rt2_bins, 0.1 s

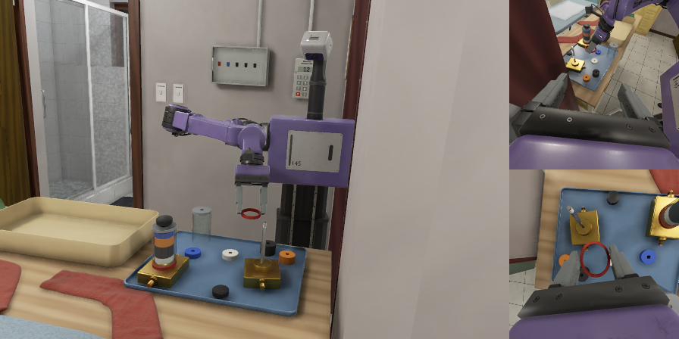R 518 -198 166, 47 7 -88, 14 -99 0, 55. L 392 130 338, 26 -83 -49, -97 -24 -9, 94. Base. Camera 1495 -147 521, -97 -5 -24, -6 100 5

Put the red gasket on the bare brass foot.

0 142 134 136 128 128 129 106 128 128 128 128 128 128 0 128 128 128
